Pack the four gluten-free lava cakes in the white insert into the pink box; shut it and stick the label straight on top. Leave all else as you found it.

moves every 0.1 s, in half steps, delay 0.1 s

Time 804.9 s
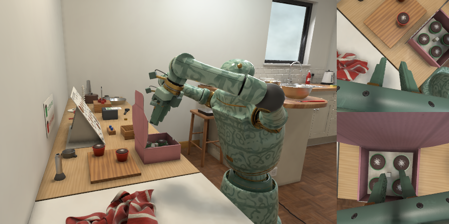C513 R486572503471593477439501580026e504532586 L493554441463591520561507579027e582525420

R480452520506464489500 L479494524503534497500
R479456521506464489500 L481494530504536499500
R479460521506466492500 L481496535504534499500
R477464522506466492500 L480498539504534499500
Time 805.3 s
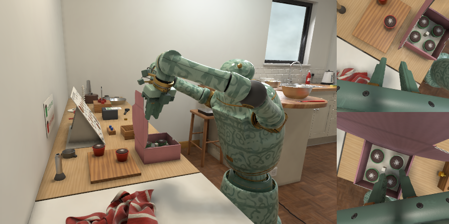C513 R481562507486596475421505561026e505528588 L488552446474592529580504560027e572524428

R476468521504464493500 L478498541504536499500
R474474520503464497500 L478500541506534500500
R473478521501464501500 L487498527504520501500
R473482521500462503500 L498498510
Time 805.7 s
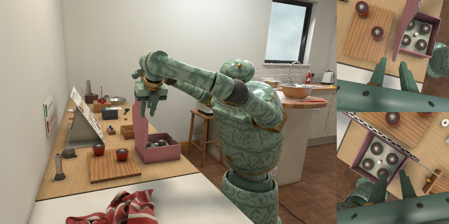C513 R476555512498597475407508537026e507525586 L483552455484591539593500537027e561525440

R473486521500462503500 L503498500500500500500
R470490521500464506500
R469494522500464506500
R470498521499464504500
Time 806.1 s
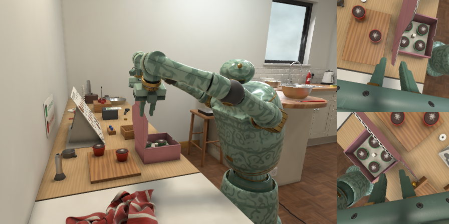C513 R469552516502597475401505509026e508523584 L483552456485591540594500535027e559525442

R470498521499462504500
R469500522499462504500
R469500522500462503500
R472500520500466503500
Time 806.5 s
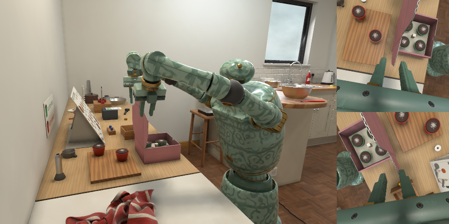C513 R462552521507596475402502481026e508524580 L483552456485591540594500535027e559525441

R483498511500480503500
R496498504500492503500
hold
hold
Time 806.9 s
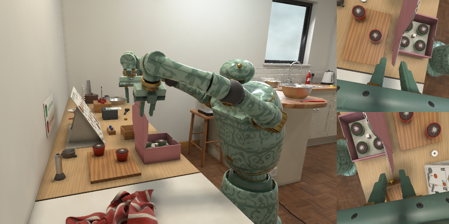C513 R458552524509597476406500465026e509525573 L483552456485591540594500535027e559525441

R504514496500500500497 L506516503500500500497
R509528492 L510534504
R509534489500500500497 L506540509500500500497
R507530490 L500536514
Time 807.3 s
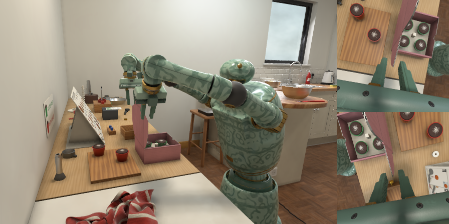C513 R458555523509597476406500465023e508526577 L484556456485591539594500535024e561527437

R504518496 L500522511
hold
hold
R501498501500500500497 L501498501500500500497
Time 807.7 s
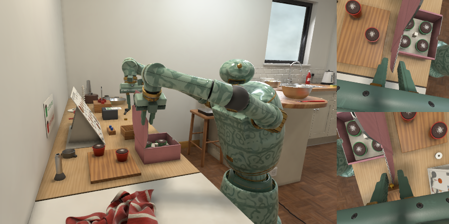C513 R459560521509597476406500465020e507528579 L484561458485591539594500535021e562529435

hold
R501498501500500500497 L501498501500500500497
hold
R501498501500500500497 L503498500500500500497
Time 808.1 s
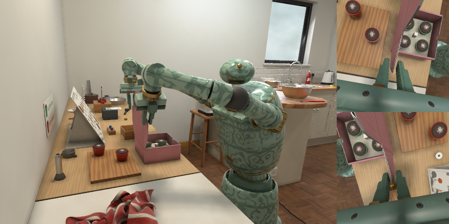C513 R459560522509597476406500465014e507528579 L484561458485591540594500535015e562529435

hold
R501498499500500500497 L500498500500500500497
R503498500
R501498501499500501497 L501498501500500500497
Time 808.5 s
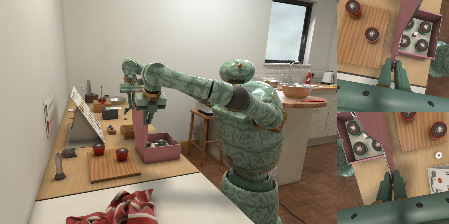C513 R459560521509597476406500465007e507528579 L484561458485591540594500535009e562529435

hold
R501498501500504500500 L503498500500498500497
R508498503500516500500 L508500503500484500500
R513498504500528500500 L514500506500470500500
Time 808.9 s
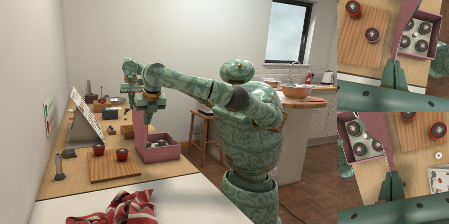C513 R459560522509597476406500466001e507528580 L484561458485591540593500536001e562529435

R517498503499534501500 L515500507500466500500
R517498503499536501500 L514498509500464500500
R518498502500536500500 L513498510500464500500e528486480
R518496502500536500500 L513498510501464499500
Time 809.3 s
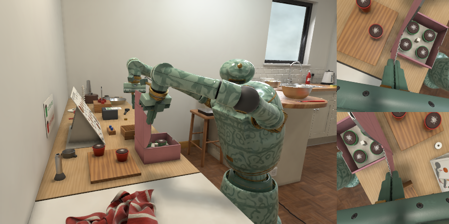C513 R462560522502597474401499489001e506527589 L486561460475590534582501557001e569529427

R520498500500536500500 L514498511501464499500
R517498497499536499500 L513498513499464499500
R517498497500536500500 L510498513499464499500
R517496497500536500500 L511498514501464499500
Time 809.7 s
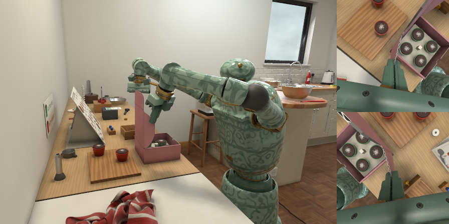C513 R466560522496597475401500517001e506527594 L489561462466590526563501578001e574527424

R517496495499536501500 L511498514501464499500
R517498495500536500500 L508500514500464497500
R516498493500536500500 L507500516500466497500
R517496492500534500500 L507498516500466500500
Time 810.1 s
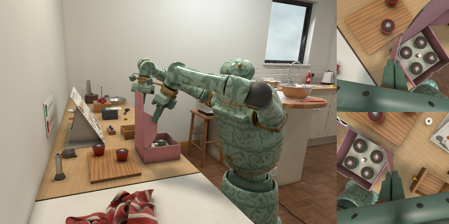C513 R469560521489597477410500544001e506526596 L491561465460590516539500592001e576524424

R516496490500534500500 L505500517500464500500
R516498490500536500500 L505498517501464499500
R513498490499536501500 L504498518501466499500
R514498489500536500500 L503500517501466499500
